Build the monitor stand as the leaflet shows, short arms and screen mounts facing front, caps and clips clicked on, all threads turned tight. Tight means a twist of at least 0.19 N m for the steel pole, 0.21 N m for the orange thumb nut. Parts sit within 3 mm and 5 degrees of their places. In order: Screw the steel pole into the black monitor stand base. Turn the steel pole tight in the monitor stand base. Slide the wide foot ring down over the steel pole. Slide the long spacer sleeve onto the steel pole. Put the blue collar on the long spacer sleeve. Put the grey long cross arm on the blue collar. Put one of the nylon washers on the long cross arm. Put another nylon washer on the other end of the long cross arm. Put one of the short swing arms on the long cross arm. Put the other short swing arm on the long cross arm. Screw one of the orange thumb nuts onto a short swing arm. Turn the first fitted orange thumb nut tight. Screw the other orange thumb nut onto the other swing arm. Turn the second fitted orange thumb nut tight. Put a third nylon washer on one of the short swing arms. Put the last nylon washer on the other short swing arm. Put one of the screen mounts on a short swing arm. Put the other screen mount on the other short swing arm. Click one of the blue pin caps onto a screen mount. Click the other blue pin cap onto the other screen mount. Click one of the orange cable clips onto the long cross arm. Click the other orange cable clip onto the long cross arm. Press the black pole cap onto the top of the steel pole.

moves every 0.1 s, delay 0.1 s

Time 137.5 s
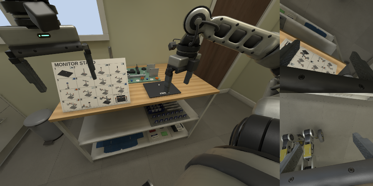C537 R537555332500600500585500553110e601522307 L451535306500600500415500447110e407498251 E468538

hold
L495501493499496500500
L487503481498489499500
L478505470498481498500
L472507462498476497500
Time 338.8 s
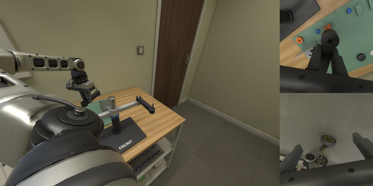C529 R582629134500600500457500410110e524540110 L423581364500600500403500523021e403509297 E555530

B491500499
B481500497
B465500495
B452500493
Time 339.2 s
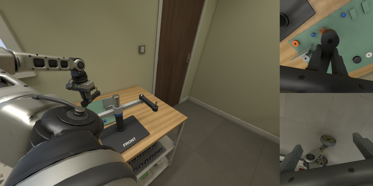C530 R582629134500600499458499409110e525540110 L422581363499600500403500523021e403509297 E555530

B445500492
B442500492
B442500492
B447501492
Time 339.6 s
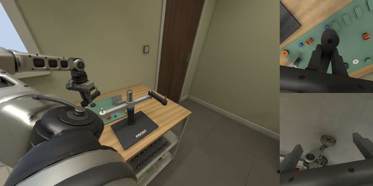C529 R582629134500600500457500409110e523540109 L422581364500600500403500523021e403509296 E555530

B457501493
B469500495
B483500498
hold
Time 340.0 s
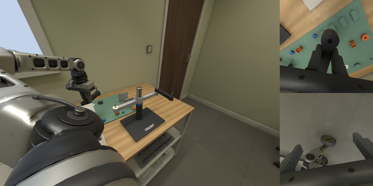C529 R582629134500600500457500410110e523540110 L423581364500600500403500523021e403509297 E555530

hold
hold
hold
hold
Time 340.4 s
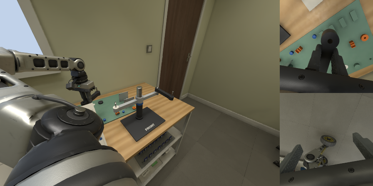C529 R582629134500600500457500409110e523540109 L422581363500600500403500523021e403509296 E555530

hold
L508497499500510500500
L517495497500520500500
L524493496500528500500
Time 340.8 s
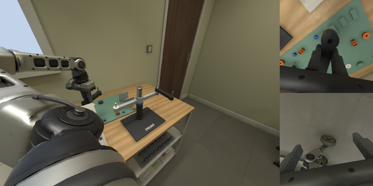C529 R582629134500600500457500409110e523540109 L425581363500600500406500533021e403509296 E555530

L528492496500533500500
L530492496500536500500
L531491496500536499500
L530491496500536499500
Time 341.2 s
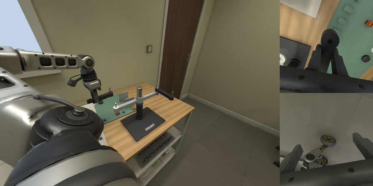C529 R582629134500600500457500409110e523540109 L439577361500600500439500579021e403511299 E555530

L530492495500536500500
L530492495500535500500
L530491496500535499500
L530491496500536499500
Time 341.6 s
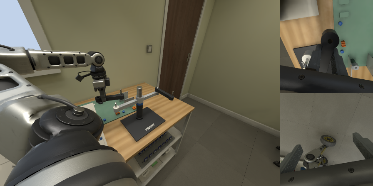C529 R582629134500600500457500409110e523540109 L450574359499600500483500599021e404513303 E555530

L530492495500536500500
L530492495500536500500
L530492495500536499500
L530493496500535499500
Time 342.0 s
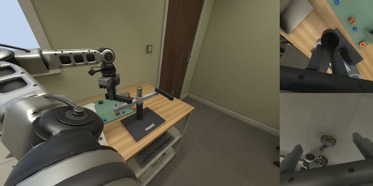C529 R582629134500600500457500409110e523540109 L464570357500600500538500592021e407516311 E555530

L528494496500533500500
L523496496500528500500
L517498497500520499500
L509499499500511499500
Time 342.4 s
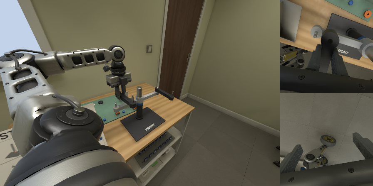C529 R582629134500600500457500409110e523540109 L476568355500600500577500563021e412521321 E555530

hold
hold
hold
L493501491499499500500e494500492
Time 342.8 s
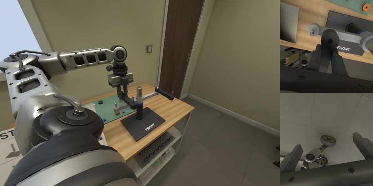C529 R582629134500600500457500409110e523540109 L476568355500600501580499561021e413521322 E555530

L487502482
L487503482500499500500
L490504487
L494507493499499500500
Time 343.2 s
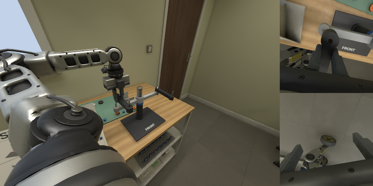C529 R582629134500600500457500409110e523540109 L471569348500600500579500562021e408519314 E555530

L497508496
L499505498
hold
hold
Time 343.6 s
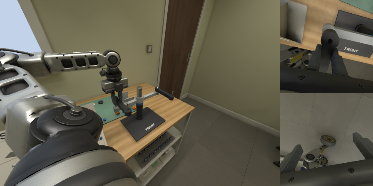C529 R582629134500600500457500409110e523540109 L470572347500600500578500562021e407519313 E555530

hold
hold
L500501501
L500503501
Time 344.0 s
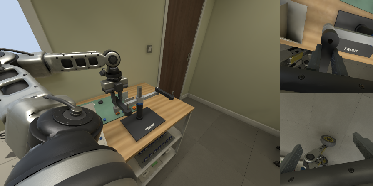C529 R582629134500600500457500409110e523540109 L470572348500600500578500562021e407519313 E555530

L500505500500500500500
L500505499
L500504500
L500505500
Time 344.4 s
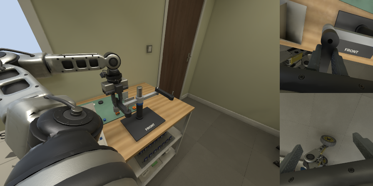C529 R582629134500600500457500409110e523540109 L470574348500600500578500562021e407519313 E555530

L500505500
L500505500
L500505499
L500505499
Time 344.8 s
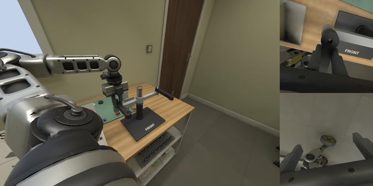C529 R582629134500600500457500409110e523540109 L470577348500600500578500562021e407519313 E555530

L500505500500500500500
L500504500
L500504500
L500505500
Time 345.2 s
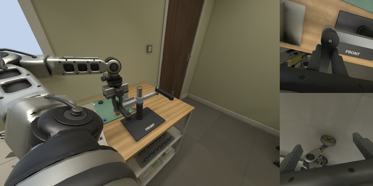C529 R582629134500600500457500409110e523540109 L470579348500600500578500562021e407519313 E555530

L500505500
L500505500
L500505500
L500505500
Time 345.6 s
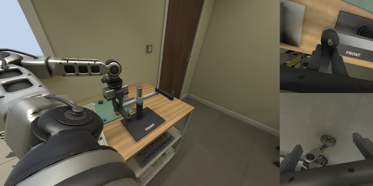C529 R582629134500600500457500409110e523540109 L470582348500600500578500562021e408519313 E555530

L500505500
L500505500
L500506500
L501507500
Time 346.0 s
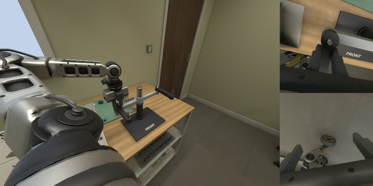C529 R582629134500600500457500409110e523540110 L470583348500600501578500562021e407518313 E555530

L501498500
L501498500
hold
hold
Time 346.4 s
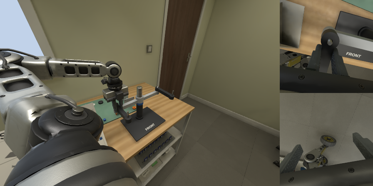C529 R582629134500600500457500409110e523540110 L470583348500600500578500562021e408518313 E555530

hold
hold
L500500500
hold
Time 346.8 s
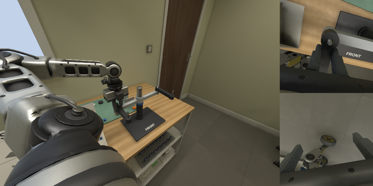C529 R582629134500600500457500409110e523540109 L470583348500600500578500562021e408518313 E555530

hold
L500500500500500500500
hold
L500500500
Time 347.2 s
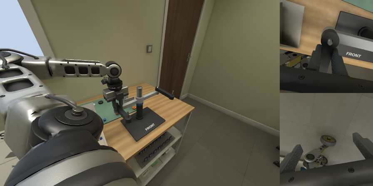C529 R582629134500600500457500409110e523540109 L470583348500600501578500562021e407518313 E555530

hold
hold
L500500500500500500517
hold
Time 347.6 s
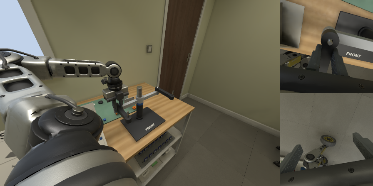C529 R582629134500600500457500409110e523540109 L470583348499600501578500562038e407518313 E555530

hold
hold
hold
hold
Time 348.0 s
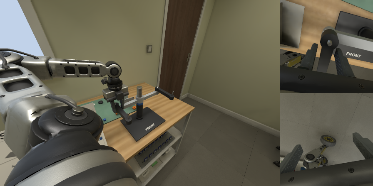C529 R582629134500600500457500409110e523540109 L470583348500600501578500562038e407518313 E555530

L500499500
L501488500
L500476501
L492468504500499500500
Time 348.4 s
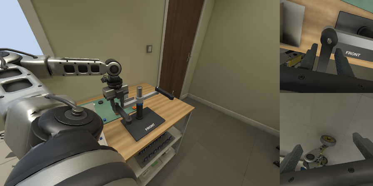C529 R582629134500600500457500409110e523540109 L470577348500600501578500562038e407518313 E555530

L482467509
L470480515499498500500
L461497520499497500500
L459512521500497500500
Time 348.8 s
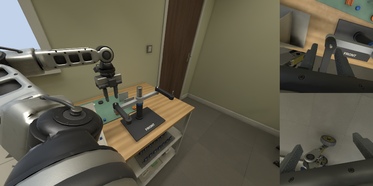C529 R582629134500600500457500409110e523540109 L460568353500600500577500564038e405517309 E555530

L462523520500497500500
L467531517500497500500
L473537514501498500500
L478541511501498501500
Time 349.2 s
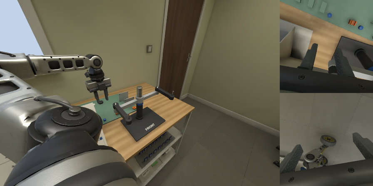C529 R582629134500600500457500409110e523540109 L445579361500600499574500567038e403517303 E555530

L483541509
L488534506e500509505
L492524504500499500500
L495512503
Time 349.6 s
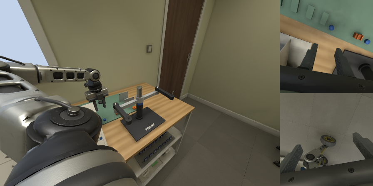C529 R582628134500600500457500409110e523540109 L437596365500600500572500569038e403521305 E555530

hold
hold
hold
hold
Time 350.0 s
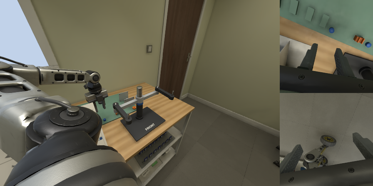C529 R582629134500600500457500409110e523540109 L437597365500600500572500569038e403521306 E555530

B501500500
B507500501
B517500502
B530500503
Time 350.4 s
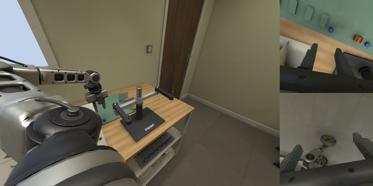C529 R582629134500600500457500410110e523540110 L437597365500600500572500569038e403521306 E555530

B542500504
B551500505
L501501500 B558500506
B561501507
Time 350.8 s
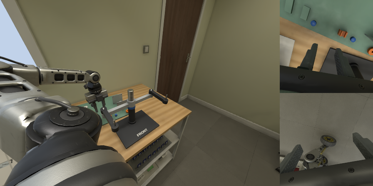C529 R582629134500600500457500410110e523540110 L437597365500600500572500569038e403521306 E555530

B562501507
B561500506
B557500506
B550500505
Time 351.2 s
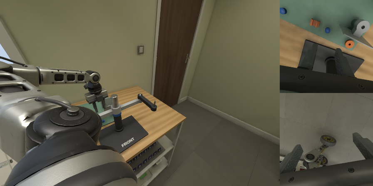C529 R582629134500600500457500409110e523540109 L437597365500600500572501569038e402521305 E555530

B541500504
B530500503
B518500502
B507500501
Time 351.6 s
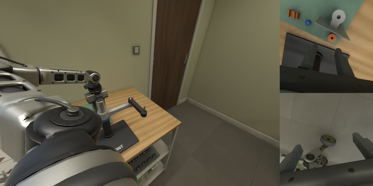C529 R582629134500600500458499409110e522540109 L437597365499600500572501569038e401521305 E555530

hold
hold
hold
hold
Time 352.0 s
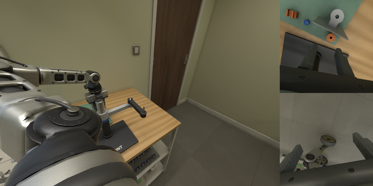C529 R582629134500600500457500409110e523540110 L437597365500600500572500569038e403521306 E555530

hold
L501501500500500500509
L506508503500501500500
L511517506500502500500
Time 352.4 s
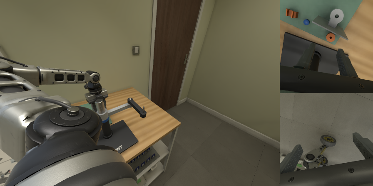C529 R582629134500600500457500409110e523540110 L438599365500600500573500569047e403521307 E555530

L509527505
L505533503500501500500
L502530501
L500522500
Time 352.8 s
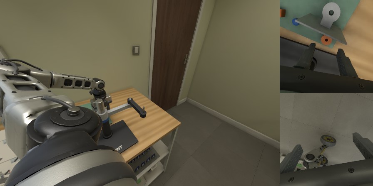C529 R582628134500600500457500409110e523540109 L441612367500600499574501567047e406524313 E555530

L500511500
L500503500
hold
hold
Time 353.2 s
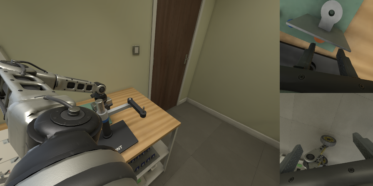C529 R582629134500600500457500409110e523540109 L441615367500600500574500567047e407525314 E555530

L500500500
L499500500501501500500
L493500498504506502500
L486499496506512505500
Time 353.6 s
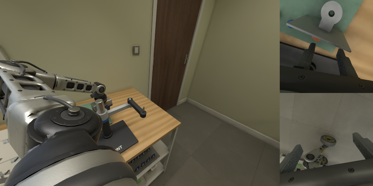C529 R582628134500600500457500409110e523540109 L439615366499600502576500564047e406524313 E555530

L484499496507514506500
L485499497507513505500
L491499498504508502500
hold
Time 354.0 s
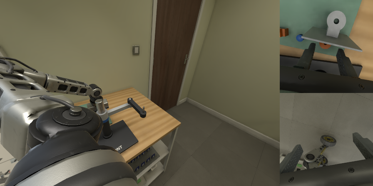C529 R582629134500600500457500409110e523540110 L434614365493599512587500550047e404520308 E555530

hold
hold
L500510501e500506503
L500520502
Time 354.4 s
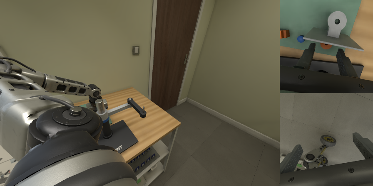C529 R582629134500600500457500409110e523540110 L434616365494599512587500550047e404522309 E555530

L500521501
L500517500
L500514500501500501500
L500511500
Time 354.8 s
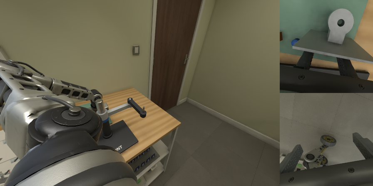C529 R582628134500600500457500409110e523540110 L434623366493599512587500550047e405524312 E555530

L500506500500500500500
hold
hold
L500500500
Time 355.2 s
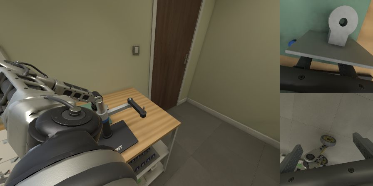C529 R582628134500600500457500409110e523540109 L434625366493599512587500550047e406524314 E555530

L500500500500500500460
L500500500500500500460
L500500500500500500468
hold
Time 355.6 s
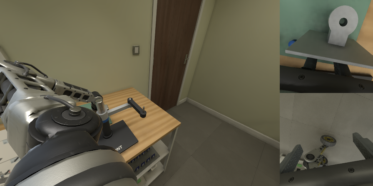C529 R582628134500600500457500409110e523540109 L434625366493599512587500550030e406524314 E555530

hold
hold
L500498500
L500485500
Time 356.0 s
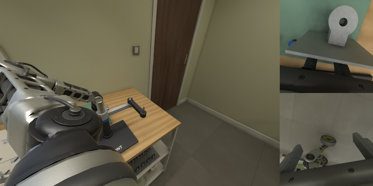C529 R582628134500600500457500409110e523540109 L434625366493599512587500550030e406524313 E555530

L500470500
L500458499e491489479
L500450500e491490477
L500446500e493489479
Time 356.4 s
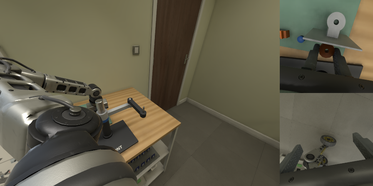C529 R582628134500600500457500409110e523540109 L434608366493599513587500550030e403520305 E555530

L501445500499499500500e495489482
L503446500500493500500
L506451500500485500500
L510463501500475500500
